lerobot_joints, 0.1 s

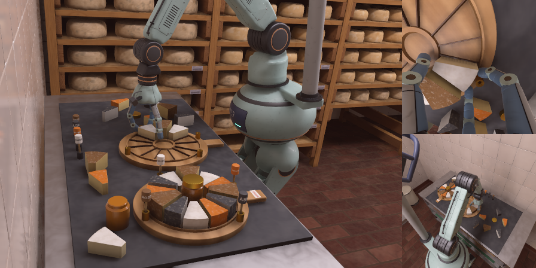R joints -12 36 109 -3 29 83, 452 103 855, 1 0 -100, 37 -93 0, 74, tips 0 -83 146, 23 13 147, -23 13 147. Torso joints 293. Base. Camera 723 1294 1359, -34 -86 -39, -94 33 8
{"j1.pos": -12.3, "j2.pos": 36.0, "j3.pos": 108.5, "j4.pos": -2.6, "j5.pos": 28.6, "j6.pos": 82.8, "grip.pos": 52, "thumb_x.pos": 0.0, "thumb_y.pos": -82.9, "thumb_z.pos": 145.9, "index_x.pos": 23.2, "index_y.pos": 12.6, "index_z.pos": 146.9, "middle_x.pos": -22.9, "middle_y.pos": 12.9, "middle_z.pos": 146.6, "t1.pos": 293.1, "forward.pos": 0.0, "left.pos": 0.0, "turn_left.pos": 0.0}

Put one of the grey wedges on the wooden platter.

{"j1.pos": -11.7, "j2.pos": 33.3, "j3.pos": 108.7, "j4.pos": -2.3, "j5.pos": 31.0, "j6.pos": 82.7, "grip.pos": 52, "thumb_x.pos": 0.0, "thumb_y.pos": -81.9, "thumb_z.pos": 145.9, "index_x.pos": 22.9, "index_y.pos": 12.7, "index_z.pos": 146.8, "middle_x.pos": -22.7, "middle_y.pos": 12.2, "middle_z.pos": 147.0, "t1.pos": 293.1, "forward.pos": 0.0, "left.pos": 0.0, "turn_left.pos": 0.0}
